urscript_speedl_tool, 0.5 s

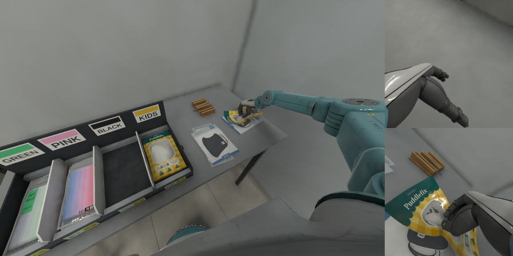R 307 530 581, 0 100 2, -40 -2 92, 9, tips 16 38 122, 21 62 124, 5 62 124. L -332 -198 -40, 19 -24 95, 96 24 -13, 96, tips 15 12 123, 21 -106 124, 4 -106 125. Base. Head -20 48. Camera 554, 0 74 67, 100 0 0

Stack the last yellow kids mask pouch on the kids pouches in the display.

speedl(in_tool([0.000, 0.001, -0.028, 0.00, 0.00, 0.00]), a=5) # right
rq_move(255) # right
set_thumb([-0.001, 0.003, 0.000]) # right
set_index([0.001, -0.006, -0.001]) # right
set_middle([0.000, -0.004, -0.001]) # right
speedl(in_tool([0.000, 0.000, 0.000, 0.00, 0.00, 0.00]), a=5) # left
rq_move(0) # left
set_thumb([0.000, 0.000, 0.000]) # left
set_index([0.000, 0.000, 0.000]) # left
set_middle([0.000, 0.000, 0.000]) # left
set_base([0.000, 0.000, 0.000])
set_head([0.00, 0.00])
